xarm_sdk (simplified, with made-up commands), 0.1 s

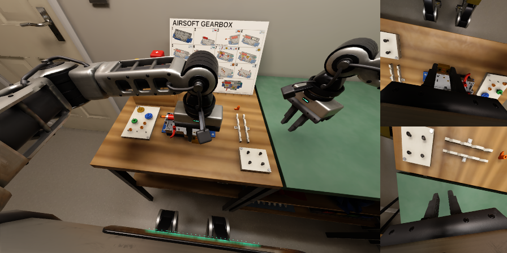R 420 -280 102, 0 0 -100, 91 42 0, 22. L 339 11 97, 0 -1 -100, 6 100 -1, 30. Base. Head 6 52. Camera 115 8 439, 61 6 -79, 11 -99 0
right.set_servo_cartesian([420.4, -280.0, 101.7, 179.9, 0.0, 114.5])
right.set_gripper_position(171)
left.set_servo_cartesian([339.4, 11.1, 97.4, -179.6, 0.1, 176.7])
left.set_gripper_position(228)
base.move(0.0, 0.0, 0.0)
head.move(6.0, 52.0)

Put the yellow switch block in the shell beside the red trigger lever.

right.set_servo_cartesian([420.5, -279.7, 101.9, 180.0, 0.0, 114.6])
left.set_servo_cartesian([384.6, 59.1, 101.4, -179.6, 0.1, 178.2])
left.set_gripper_position(182)
